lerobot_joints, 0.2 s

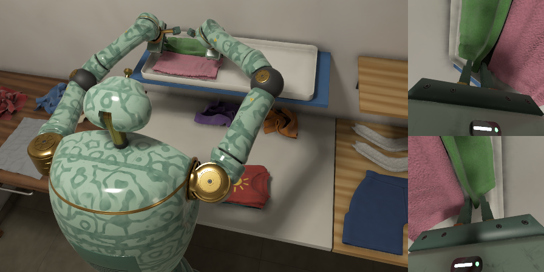R joints 128 23 -109 80 -118 77 -52, 666 -129 386, 65 0 -76, 76 -1 65, 20. L joints 97 13 -58 75 86 -118 -2, 668 88 385, 64 0 -77, -77 -1 -64, 20. Torso joints 317. Base. Camera -476 -388 1217, 64 19 -74, 24 -97 -4
{"right_j1.pos": 127.9, "right_j2.pos": 23.2, "right_j3.pos": -109.1, "right_j4.pos": 79.8, "right_j5.pos": -117.6, "right_j6.pos": 77.4, "right_j7.pos": -51.9, "right_grip.pos": 18, "left_j1.pos": 96.5, "left_j2.pos": 13.1, "left_j3.pos": -57.6, "left_j4.pos": 75.2, "left_j5.pos": 85.7, "left_j6.pos": -117.8, "left_j7.pos": -1.8, "left_grip.pos": 18, "t1.pos": 316.6, "forward.pos": 0.0, "left.pos": 0.0, "turn_left.pos": 0.0}

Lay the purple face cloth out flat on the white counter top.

{"right_j1.pos": 129.1, "right_j2.pos": 23.7, "right_j3.pos": -109.0, "right_j4.pos": 80.8, "right_j5.pos": -117.3, "right_j6.pos": 78.4, "right_j7.pos": -52.1, "right_grip.pos": 18, "left_j1.pos": 97.5, "left_j2.pos": 13.2, "left_j3.pos": -57.4, "left_j4.pos": 76.0, "left_j5.pos": 87.5, "left_j6.pos": -119.7, "left_j7.pos": -0.4, "left_grip.pos": 18, "t1.pos": 316.6, "forward.pos": 0.1, "left.pos": 0.0, "turn_left.pos": 0.0}
